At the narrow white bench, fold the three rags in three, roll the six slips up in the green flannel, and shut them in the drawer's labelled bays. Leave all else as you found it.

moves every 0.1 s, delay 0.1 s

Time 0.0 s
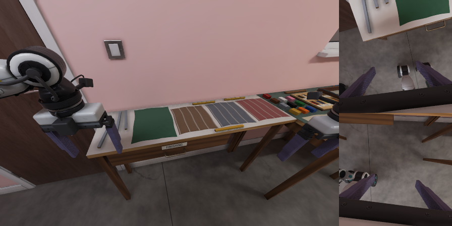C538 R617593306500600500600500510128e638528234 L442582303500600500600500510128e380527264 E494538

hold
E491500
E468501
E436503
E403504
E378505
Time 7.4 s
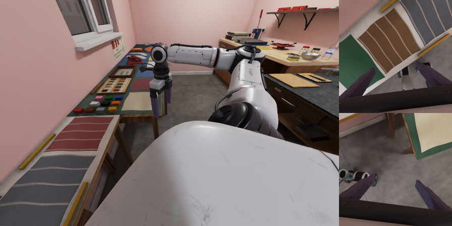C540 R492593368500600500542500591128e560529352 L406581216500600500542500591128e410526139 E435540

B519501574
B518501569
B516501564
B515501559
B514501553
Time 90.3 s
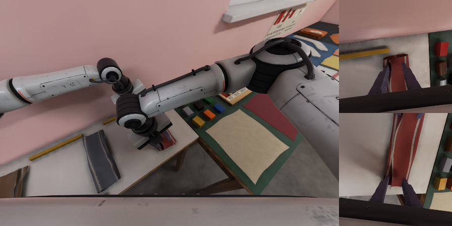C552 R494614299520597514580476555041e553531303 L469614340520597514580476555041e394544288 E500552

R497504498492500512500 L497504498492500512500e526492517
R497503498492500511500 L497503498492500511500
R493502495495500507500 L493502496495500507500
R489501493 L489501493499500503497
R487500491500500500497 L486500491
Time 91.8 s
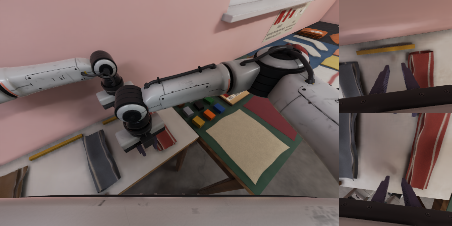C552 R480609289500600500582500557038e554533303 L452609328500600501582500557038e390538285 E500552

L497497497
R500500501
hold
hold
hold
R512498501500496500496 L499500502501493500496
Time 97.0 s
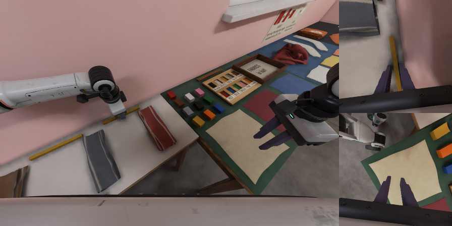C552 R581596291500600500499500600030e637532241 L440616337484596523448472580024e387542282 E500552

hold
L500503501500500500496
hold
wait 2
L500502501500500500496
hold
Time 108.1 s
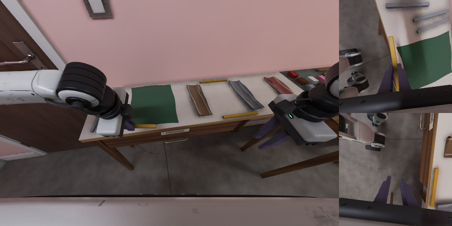C552 R581596292500600500499500600030e637532239 L463596308500596528500472596013e390534286 E500552

R501500499 B500500535
B500500529
B500500522
B500500514
L501500501 B500500506
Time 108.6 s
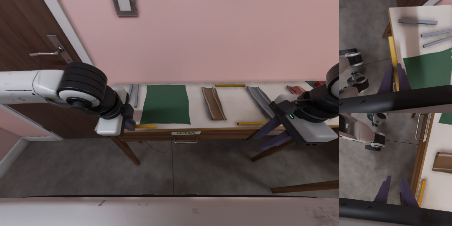C552 R581596291500600500499500600030e637533241 L464596308500596528500472596013e389534284 E500552

B505500501
B517500499
B533500499
R500501502 B546500500
B554500500
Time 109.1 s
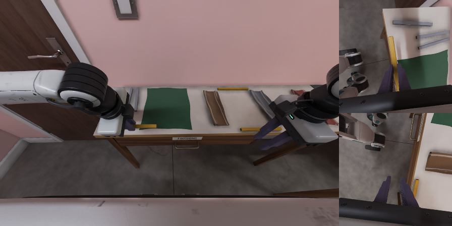C552 R581596291500600500499500600030e637533241 L464596309500596528500472596013e389534285 E500552

B556500499
B554500499
B547500500
B536500500
B522500500
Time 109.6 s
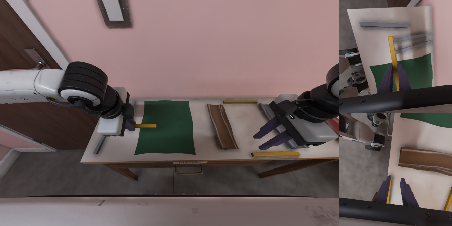C552 R581596291500600500499500600030e637532240 L464596308500596527500473596013e389534284 E500552

hold
hold
R511504495500500500496 L512504498497500500500 B500500500
R522510492 L525511499494500500500
R526513492500500500500 L530514500493500500500
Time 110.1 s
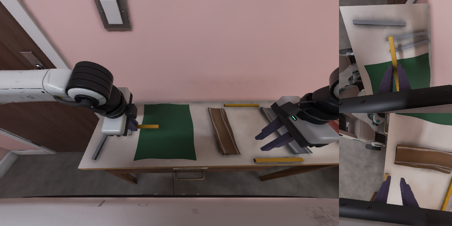C552 R586598289500600499500501600029e638533235 L469599308500597523500477597013e394535289 E500552

R525511490501499500500 L529512498493500500500
R525510489 L528512498493500500500
R525511491 L529513499493500500500
R525511491 L529513499493500499500
R524511491 L528512499494500499500
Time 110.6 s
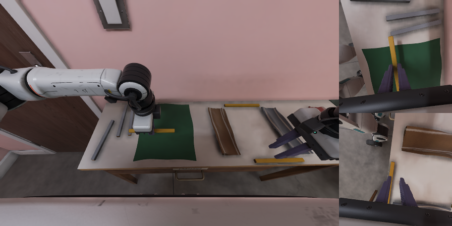C552 R598604285500600500499500600026e638534222 L484605307499599510500490599013e407539296 E500552

R518512493 L523513499495500499500
R512513496 L519514499496500500500
R509513497 L517515500497500500500
R509513497 L515514500497500499500
R506508498 L509508500
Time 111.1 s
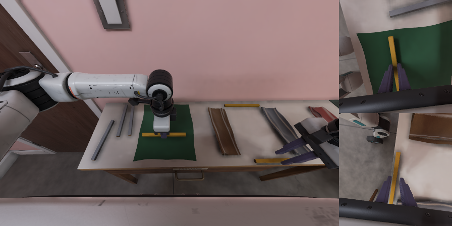C552 R607612282500600500499500600026e637534213 L496613307500600501500499600013e421545301 E500552

R501502500
hold
hold
R500502500500499500500 L500502500
R501505500 L500503500
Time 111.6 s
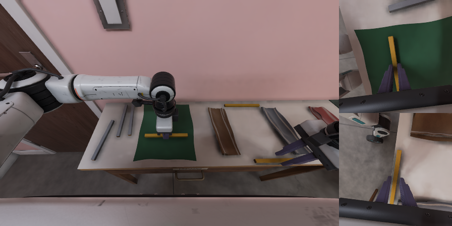C552 R608612282500600500498500600026e637534213 L497614307500600500500500600013e422545301 E500552

R501506499 L500503500
R500506499 L500503501
R500505499 L500504501500501501500
R500505500 L500503500
L499502500500500500500
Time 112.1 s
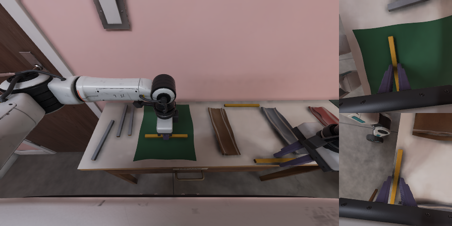C552 R608616281500600500498500600026e637534213 L497616307499600500500500600013e422546301 E500552

L499501500
hold
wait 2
R500500500499500500496 L500501500500500500510
L500501500500500500509
hold
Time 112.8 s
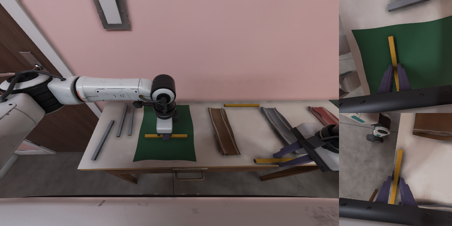C552 R608616281500600499498501600023e637534214 L497616308500600500500500600013e422546301 E500552

R500500500500500500496
hold
R500500500500500500496
hold
R500500500500500500496
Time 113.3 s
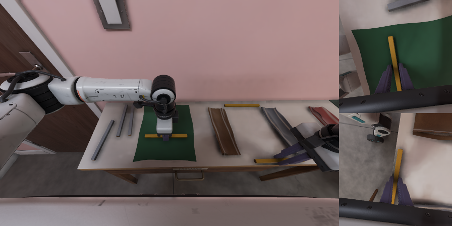C552 R608616281500600499498501600014e637534214 L497616307500600500500500600022e422546301 E500552

hold
R500500500500500500496
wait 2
R499492501 L499493500500500500540
R497484502 L498487501500500500540
R495482502e500503501 L498485501500500500540
R492483504e500503504 L496486501499501500537
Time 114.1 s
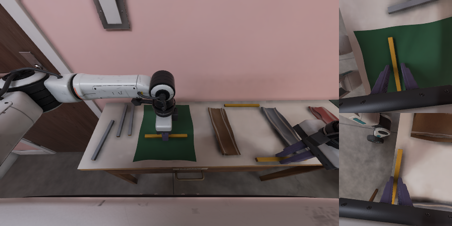C552 R607611282500600500498500600014e637534214 L496613308500600500500500600045e421545301 E500552

R480489507e502501517 L490490504500508500500
R466495510e503500531 L483495508500515500500
R458499512 L479498510500518500500
R457499513 L479498510500518500500
R458498512 L480497509500518500500
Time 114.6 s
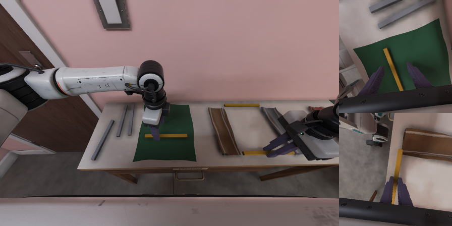C552 R589607287501600499498501600014e638534232 L487608312500600500526500597072e413541299 E500552

R458498512 L480497509500518500500
R458499512e490497548 L479498510500518501500
R458499512501501500500e487497548 L479498510500518501500
R459498512e483498547 L479498510500518500500
R459498512e477499546 L479498509500518500500
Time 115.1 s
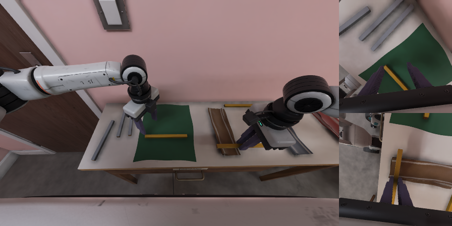C552 R566607294501600500499500600014e631534258 L476607317500600500557500582072e404540295 E500552

R458498513e476498544 L479497510500518500500
R458498512500500501500e472499542 L480498510500518501500
R458498512e469498539 L480498510500518501500
R458499512 L479498510500518500500
R458498513 L479497509500518500500
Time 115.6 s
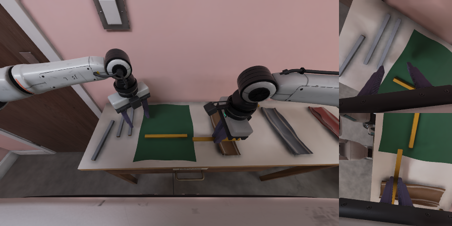C552 R543606301501600500499500600014e615533282 L464606323500600500582500558072e396538290 E500552

R459498512 L480497509500518500500
R463501510 L484501508500515500500
R467504507 L488505507500511500500
R469506506 L489506506500510501500
R468506506e470500516 L490506506500510501500
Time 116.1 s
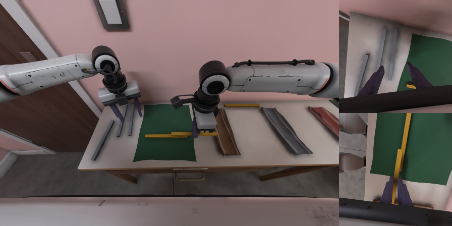C552 R524606305501600500499500600014e600534293 L456607327500600500593500536072e392538287 E500552

R468505507 L490506506500510500500
R468505507 L489506506500510500500
R469505506 L489506506500510500500
R469505506 L490506506500510500500
R468505507 L490506506500510500500
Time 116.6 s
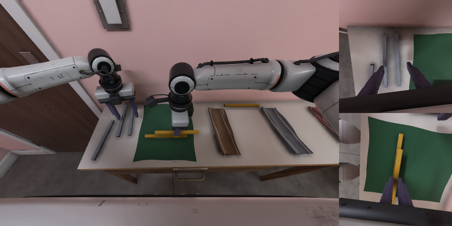C552 R507609309501600500499500600014e582535301 L450610330500600500599500517072e390539286 E500552

R470505506 L490505505501509500500
R482503503 L494503503501506500500
hold
hold
hold
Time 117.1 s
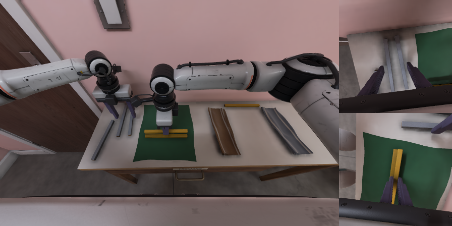C552 R497611311500600500499500600014e571537303 L447612332500600500600500505072e389540284 E500552

R500502501 L500503500
R500503501 L500506500
R500503501 L500507500
R500503501 L500507500
R500505500 L500508500
